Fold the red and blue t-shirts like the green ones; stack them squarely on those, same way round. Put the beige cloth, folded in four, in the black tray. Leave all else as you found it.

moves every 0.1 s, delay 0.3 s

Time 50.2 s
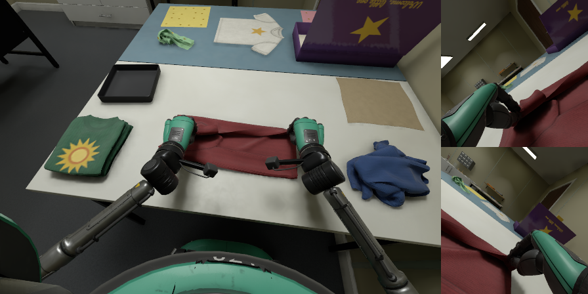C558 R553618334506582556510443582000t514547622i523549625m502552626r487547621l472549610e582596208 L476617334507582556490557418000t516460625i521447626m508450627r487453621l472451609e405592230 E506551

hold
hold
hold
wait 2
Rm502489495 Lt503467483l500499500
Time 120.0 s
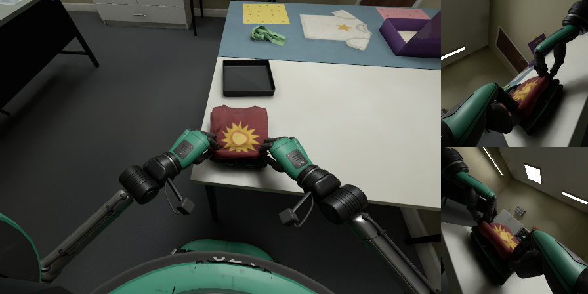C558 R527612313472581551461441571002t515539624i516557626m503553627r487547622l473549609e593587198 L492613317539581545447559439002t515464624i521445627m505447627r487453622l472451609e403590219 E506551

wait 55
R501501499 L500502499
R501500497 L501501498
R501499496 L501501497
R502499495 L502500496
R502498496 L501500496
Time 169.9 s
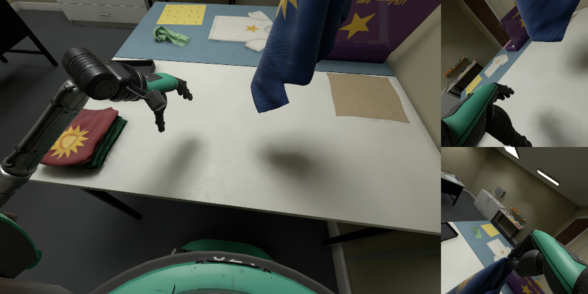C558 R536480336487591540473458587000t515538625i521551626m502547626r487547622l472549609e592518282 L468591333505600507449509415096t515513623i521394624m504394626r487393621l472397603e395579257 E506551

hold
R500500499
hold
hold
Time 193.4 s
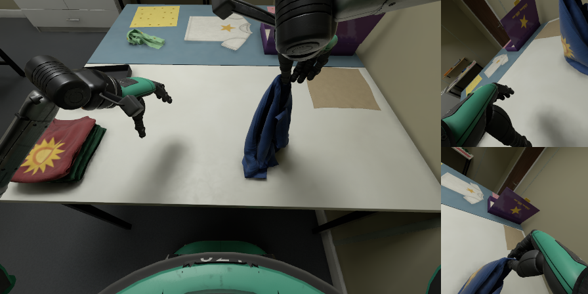C558 R533562332512598518551478583000t515538625i521551626m502548626r487547622l472549609e595499278 L456591329504600508458509409096t515513623i521394624m504394626r487393621l472397603e393579246 E500551

R491524527503500499500
R490524527503499499500
R491524526503499498500
R491524526504499498500
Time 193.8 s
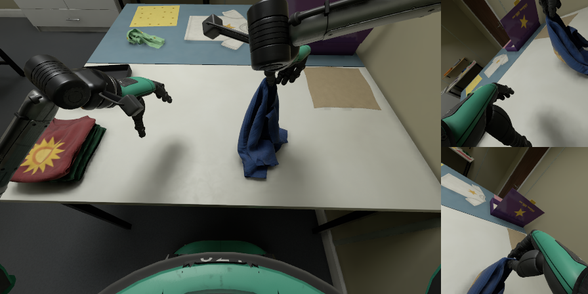C558 R529572342514597522549474583000t515538625i521551626m502548626r487547622l472549609e588504286 L457591329504600508458509409096t515513623i521394624m504394626r487393621l472397603e393579246 E500551

R491523526e479513512
R492523526503499499500e481511510
R492522525503498499500
R493522524503498499500
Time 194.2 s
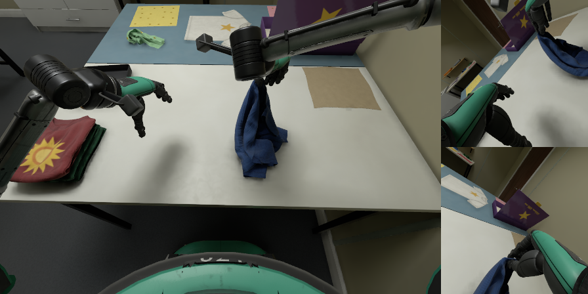C558 R525583355516595526548469582000t515538625i521551626m502548626r487547622l472549609e579511293 L457590329504600508458509409096t515513623i521394624m504394626r487393621l472397603e393579246 E500551

R493521524502498499500
R493520524502498499500
R493520524503498499500
R493519523
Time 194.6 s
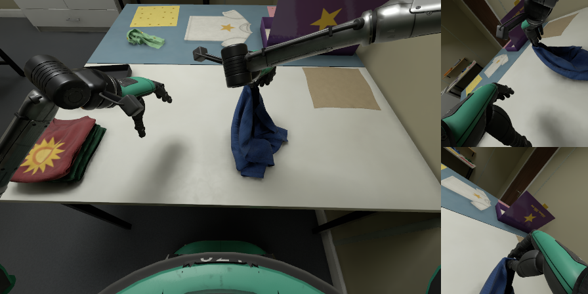C558 R522591364517594529546466582000t515538625i521551626m502548626r487547622l472549609e573516296 L457591329504600508458509409096t515513623i521394624m504394626r487393621l472397603e393579246 E500551

R493518522502499500500
R494517521502499499500e489523502
R494516520503498499500e490528502
R494516520e489528501
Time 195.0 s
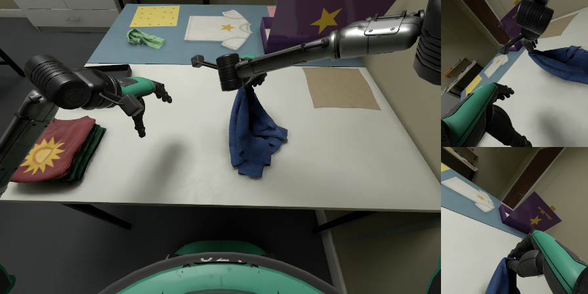C558 R520599374517593532544464582000t515538625i521551626m502548626r487547622l472549609e566523298 L457591329504600508458509409096t515513623i521394624m504394626r487393621l472397603e393579246 E500551

R495515519502499500500e487523500
R495514518502499499500e486521499
R495512517502498499500e487521498
R495512515502498499500e487519498
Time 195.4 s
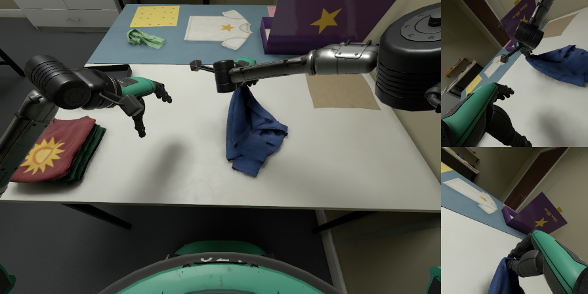C558 R517607383517592535541461582000t515538625i521551626m502548626r487547622l472549609e560536299 L457591329504600508458509409096t515513623i521394624m504394626r487393621l472397603e393579246 E500551

R497511515
R496511513502499500500
R497508512
R498505507
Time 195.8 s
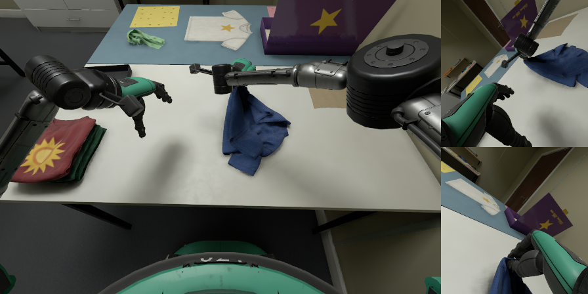C558 R515612390518591537539459582000t515538625i521551626m502548626r487547622l472549609e554543299 L457591329504600508458509409096t515513623i521394624m504394626r487393621l472397603e393579246 E500551

hold
hold
R500499500
hold
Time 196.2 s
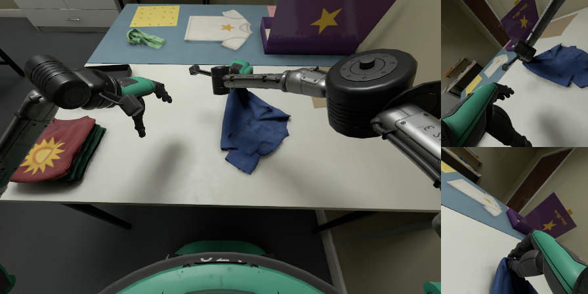C558 R514615393518591538539458582000t515538625i521551626m502548626r487547622l472549609e550546298 L457591329504600508458509409096t515513623i521394624m504394626r487393621l472397603e393579246 E500551

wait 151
Rt504531485i498482492m503493495r500502500l500501500 Lt500489502i500510502m500505500r500506500l500504502
Rt502515493i499497498m501502498r499510501l499505500 Lt500483502i500516502m500510500r500512500l501508504
Rt500494499i500510500m501513500r500515501l498517501 Lt500483501i500515501m500511500r500513500l501510505
Rt500484500i500515500m500523502r500516500l500518500 Lt500488500i500511500m500511500r500513500l500511504
Rt500481500i500516499m501520500r501516500 Lt499488500i500510500m500511500r500513500l500511502
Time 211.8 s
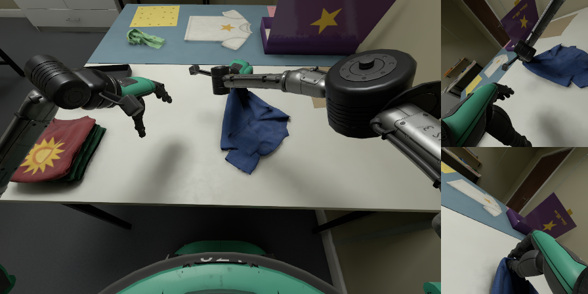C558 R514615394518591538539458582000t515539625i521552626m503548626r487547622l472549609e550546298 L457591329504600508458509409096t515511623i521396624m504395626r487395621l472398603e393579246 E500551

Rt500487500m501511499r500510499l501507499 Lt499487500i500511500m500512500r500513500l500511501
Rt500496500i500504499m500501499l501505500 Lt500493500i500511500m500512500r500512500l500509500
Rm500499500l501504500 Lt500497500i500505500m500511500r500505500l500504500
Rt500501500 Lt500498500i500503500m500505500r500504500l500503500
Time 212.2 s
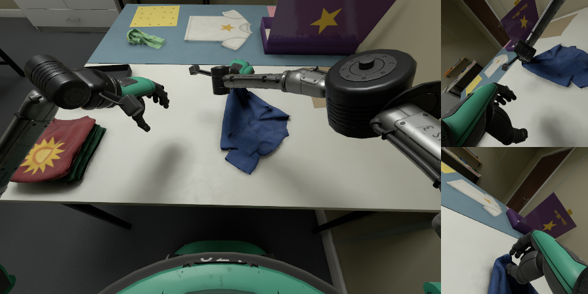C558 R514615394518591538539458582030t515525624i521568626m504570626r487568622l472568610e550546298 L457591329504600508458509409060t515489624i521416626m504412626r487414621l473415610e393579246 E500551

Rt500501500 Lt500499500i500502500m500500499
Lt501491499i500506499m500501499
Lt501500500i500501500m500501500
Lt500494499i500503499m500504500
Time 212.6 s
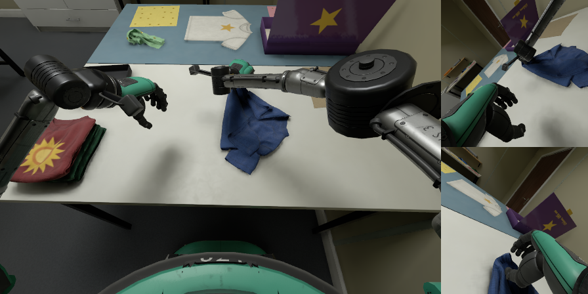C558 R514615394518591538539458582033t515523624i521570625m504570625r487570621l473572609e550546298 L457591329504600508458509409045t515484624i521424626m504423626r487422621l473421609e393579246 E500551

Lt500503500i500497500m500502500
R501496500500499500500 Lm500501500
R502489500500497500500
R504482499500496500500
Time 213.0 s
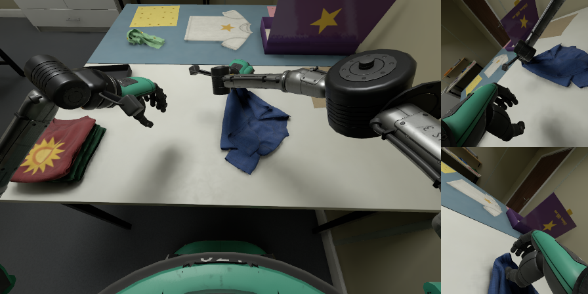C558 R514615394518591538539458582032t515523624i521570625m504570625r487570621l473572609e550546298 L457591329504600508458509409039t516480624i521427625m504424625r487424621l473422609e393579246 E500551

R506479498499495500500
R507478498499495500500
R508479498499494500500e522481501
R509482496499493501500
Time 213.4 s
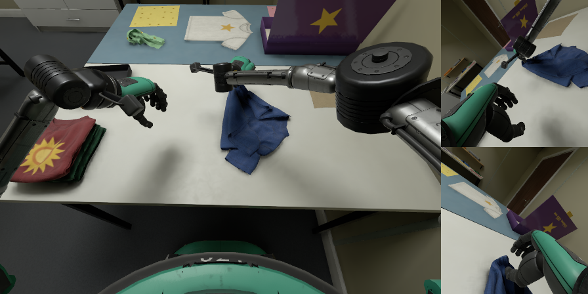C558 R515610393516591539535458584032t515523624i521570625m504570625r487570621l473572609e556542299 L457591329504600508458509409042t515481624i521425625m504425625r487424621l473422609e393579246 E500551

R512484495498493501500
R514486492497492500500
R517486490497491500500
R520486486497491500500
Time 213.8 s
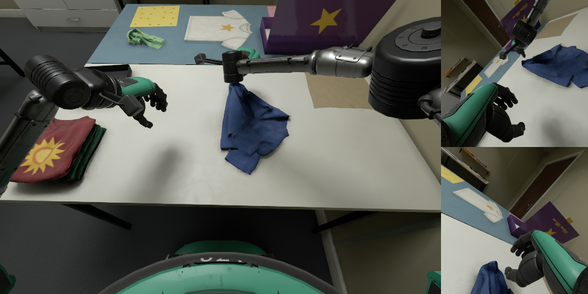C558 R518602392512591539528459587032t515523624i521570625m504570625r487570621l473572609e566535299 L457591329504600508458509409042t515481624i521425625m504425625r487424621l473422609e393579246 E500551

R523486482497491501500
R525487478497490501500e541482483 L502500499
R528489475497490500500 L507500499500499500500
R530489473496490500500 L512500498500498500500
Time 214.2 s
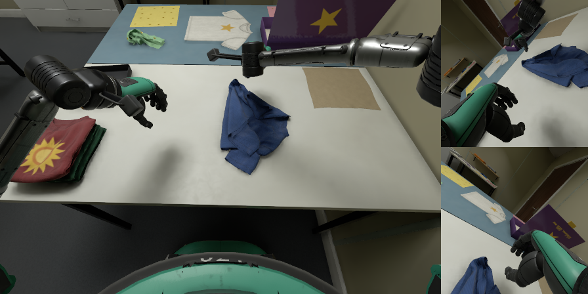C558 R524597388509593537519462591032t515523624i521570625m504570625r487570621l473572609e576530296 L457591329504600508458509409042t515481624i521425625m504425625r487424621l473422609e393579246 E500551

R531491471496489500500 L515501498500497500500
R531492470496489501500 L516502497500497500500
R529494469496489501500e537493466 L518502497499497500500
R527496469496490500500e532492466 L519502497499496501500
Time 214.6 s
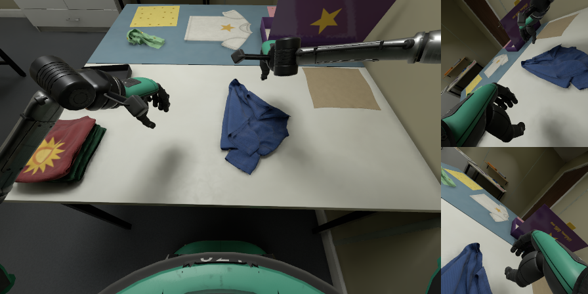C558 R536592377503594533504467594032t515523624i521570625m504570625r487570621l473572609e598523285 L460591328504600508460509409042t515481624i521425625m504425625r487424621l473422609e395581247 E500551

R525498470495490500500e528495466 L520503497499496501500
R523499472495490500500e525503467 L521503497500496500500
R522500472495491499500e522506468 L522504497500496500500
R521503471495492498500e520509468 L523507497499496500500
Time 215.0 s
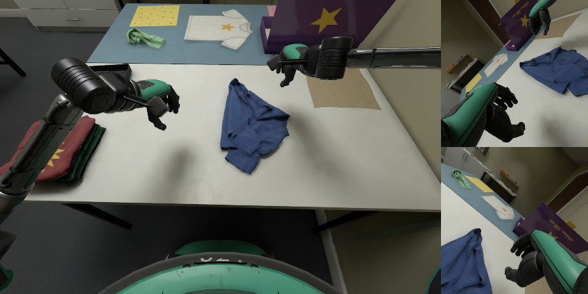C558 R547589364498596529490471595032t515523624i521570625m504570625r487570621l473572609e611521271 L467592327503600507465508407042t515481624i521425625m504425625r487424621l473422609e400584251 E500551

R520500472495492498500e517509468 L524504498499496500500
R520503472495492499500 L524506497499495500500
R519503472495492499500 L525506496500495500500
R517505472495492499500 L525508496500495500500
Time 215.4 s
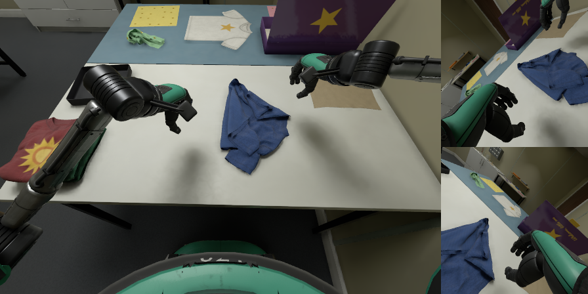C558 R556590352496597522478478595032t515523624i521570625m504570625r487570621l473572609e620524257 L476594326502600506470507405042t515481624i521425625m504425625r487424621l473422609e408587255 E500551

R516505473496493498500 L525508497499495501500
R515506474496493498500 L525507498499495501500
R514506475496493498500 L525508497499495500500
R513507475496493499500 L525508497500495500500
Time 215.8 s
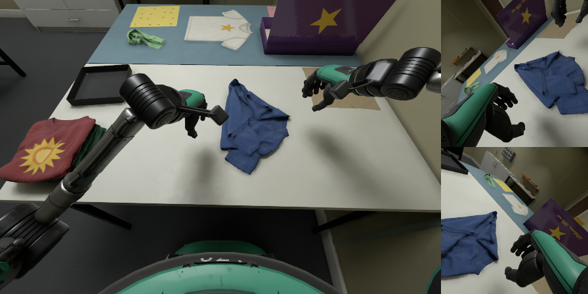C558 R562591343495599516468483593032t515523624i521570625m504570625r487570621l473572609e624527247 L485596325502600506476506403042t515481624i521425625m504425625r487424621l473422609e414590258 E500551

R512507476496494499500 L525509497500495500500
R510507478496495499500 L524509498500496500500
R509507480497495499500 L523511497499496500500
R509507482497496499500 L522511498499496500500
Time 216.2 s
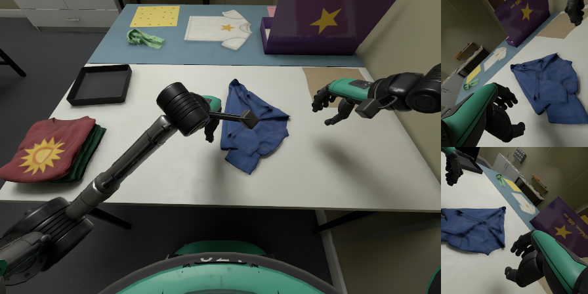C558 R568594332496599511459488591032t515523624i521570625m504570625r487570621l473572609e626531236 L495600324501600505483505402042t515481624i521425625m504425625r487424621l473422609e424592260 E500551

R508507483497496499500 L521511498499496500500
R505505487498497499500 L520511498500496500500
R503503493 L519512498500496500500
L518511498500497499500
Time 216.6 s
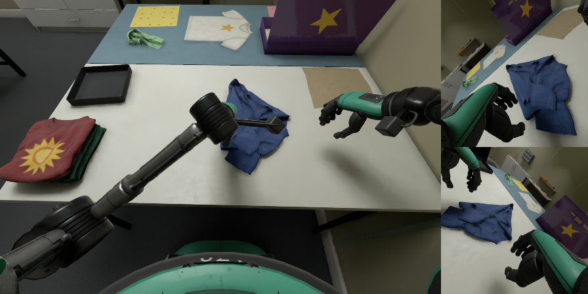C558 R572597323497600507453493588032t515523624i521570625m504570625r487570621l473572609e627534227 L504604323500600504489504401042t515481624i521425625m504425625r487424621l473422609e432594261 E500551

R500500500 L517511499500497499500
L515510499500497500500
L514510498499497500500
L512508499e509499502
